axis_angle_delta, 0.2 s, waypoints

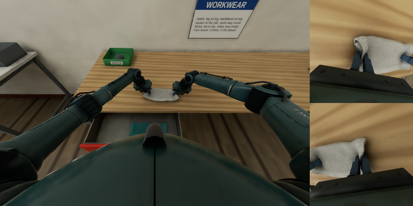R 610 -146 840, 27 26 -93, -1 -96 -28, 8. L 626 47 841, 21 -32 -92, -16 -94 29, 10. Base. Head 0 52. Camera 103 0 1384, 62 0 -79, 0 -100 0

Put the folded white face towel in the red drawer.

right position: -0.1 0.0 1.0; rotation: -0.94 0.24 -0.24 2.1; gripper: 0.5
left position: -0.1 0.0 1.0; rotation: 0.97 0.00 0.24 2.1; gripper: 0.5
base: 0.0 0.0 0.0
